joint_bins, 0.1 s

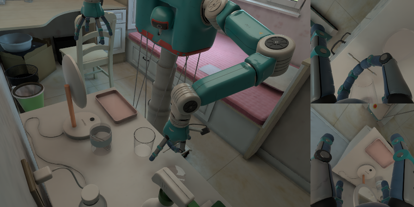R joints 92 20 -63 79 90 -100 -13, 449 9 269, 0 0 -100, 0 100 0, 126, tips 0 -73 123, 72 0 123, 0 72 123, -72 0 123. L joints 38 81 -59 95 -96 66 113, 405 497 41, 1 -1 -100, 0 100 -1, 0, tips 0 5 111, 85 0 117, 0 -5 111, -87 0 116. Torso joints 481. Camera 772 772 574, -54 -58 -61, -78 61 12

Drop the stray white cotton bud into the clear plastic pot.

128 128 128 128 128 128 128 255 128 128 128 128 128 128 128 128 128 128 128 128 129 138 133 137 134 128 129 0 128 128 128 128 128 128 128 128 128 128 128 128 128
